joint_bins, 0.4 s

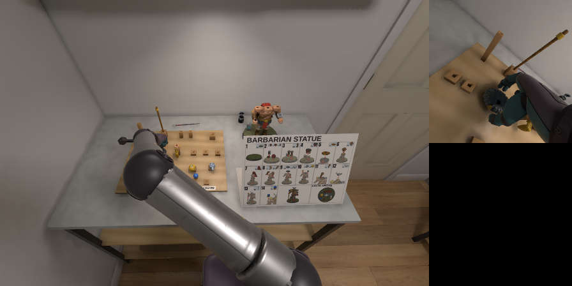R joints -58 66 -32 65 2 27 50, 614 409 40, 0 0 -100, 100 -1 0, 66, tips 15 6 125, 24 87 126, 6 87 126, -10 40 66, -21 39 60. Torso joints 716. Base. Camera 21 154 759, 66 -2 -75, -3 -100 0

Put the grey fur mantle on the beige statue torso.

128 128 128 128 128 128 128 149 128 132 128 128 124 128 128 123 128 128 128 128 128 128 128 128 128 128 128
